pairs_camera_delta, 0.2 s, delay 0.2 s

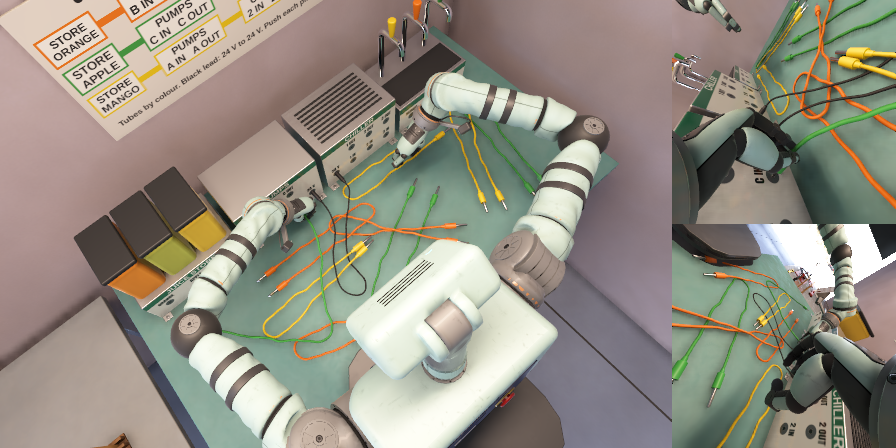R 171 -158 1090, 2 31 95, -77 61 -18, 13, tips 15 22 91, 14 57 92, 5 37 62. L -79 -21 1167, 1 27 96, -76 63 -17, 4, tips 14 -30 104, 18 -45 105, 2 -48 105. Base. Camera 1104, -10 -39 -92

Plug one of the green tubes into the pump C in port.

R: position x=+0 y=+0 z=+0 rotation rx=+0.0 ry=+0.1 rz=+0.0 grip=+1 thumb thumb_x=+0 thumb_y=+0 thumb_z=+0 index index_x=+0 index_y=+1 index_z=+0 middle middle_x=+0 middle_y=+0 middle_z=+0 | L: position x=-11 y=-11 z=+6 rotation rx=+0.0 ry=-0.1 rz=-0.1 grip=-4 thumb thumb_x=+6 thumb_y=-41 thumb_z=-27 index index_x=-3 index_y=+28 index_z=-18 middle middle_x=+2 middle_y=+16 middle_z=-9 | base forward=+0 left=+0 turn_left=+0.0
